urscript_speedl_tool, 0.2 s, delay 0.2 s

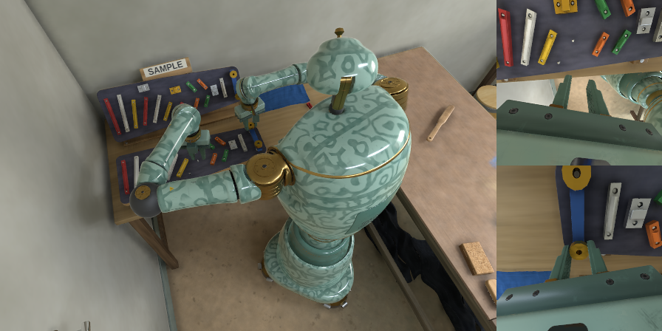R -40 1022 860, 0 100 0, -87 0 -49, 28. L -227 948 662, 0 100 0, 100 0 0, 27. Base. Camera 1120, -4 84 54, 100 5 0

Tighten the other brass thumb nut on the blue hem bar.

speedl(in_tool([0.000, 0.000, 0.000, 0.01, 0.04, 2.04]), a=5) # right
rq_move(255) # right
speedl(in_tool([0.000, 0.000, 0.000, 0.00, 0.00, 0.00]), a=5) # left
rq_move(192) # left
set_base([0.000, 0.000, 0.00])
